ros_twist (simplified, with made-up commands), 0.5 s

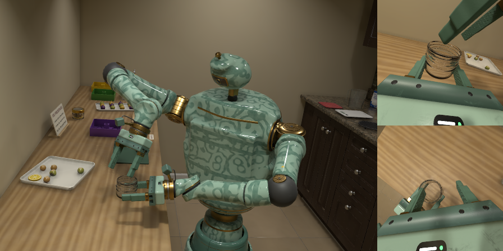R 535 -158 1066, 54 -5 -84, -9 -100 0, 76. L 541 -127 998, 57 -81 -12, -82 -58 1, 62. Base. Camera 1353 542 1596, -82 -47 -32, -52 85 10

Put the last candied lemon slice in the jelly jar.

right_twist: {linear: {x: 0.000, y: -0.245, z: -0.003}, angular: {x: 0.04, y: 0.26, z: -0.24}}
right_gripper: {position: 0.057}
left_twist: {linear: {x: 0.000, y: 0.000, z: 0.000}, angular: {x: 0.00, y: 0.00, z: 0.00}}
left_gripper: {position: 0.052}
cmd_vel: {linear: {x: 0.000, y: 0.000}, angular: {z: -0.002}}
